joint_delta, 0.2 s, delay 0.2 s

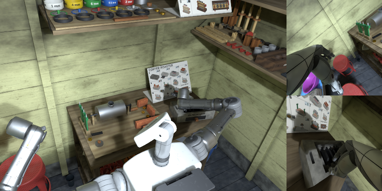R joints 63 92 -80 110 51 -79 110, 591 -604 125, 2 -8 -100, 41 -91 8, 13, tips 15 30 134, 17 72 136, 6 46 80, -11 44 71. L joints 10 86 26 129 85 -92 39, 483 469 321, 0 0 -100, -100 0 0, 104, tips 9 10 133, 25 -112 135, 7 -113 135, -11 -113 131. Torso joints 649. Base. Camera -444 415 1202, 70 -43 -58, -48 -88 7

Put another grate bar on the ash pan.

R458547495608380590474496t500502500i500496499m500501500r500499500 B500500500
